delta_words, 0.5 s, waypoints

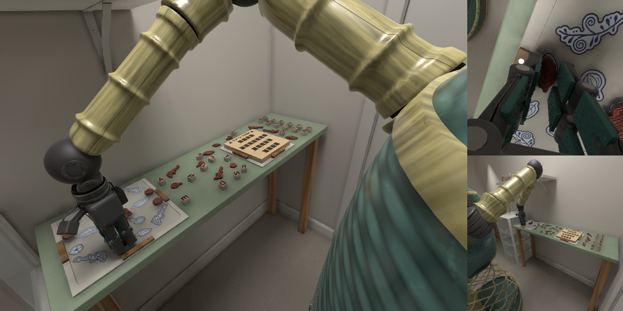R -309 418 346, 2 100 2, -80 0 60, 19. Base. Camera 453, -4 51 86, 100 8 0

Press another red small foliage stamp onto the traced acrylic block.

R right 0 tipaway 0 open 11 B500500500
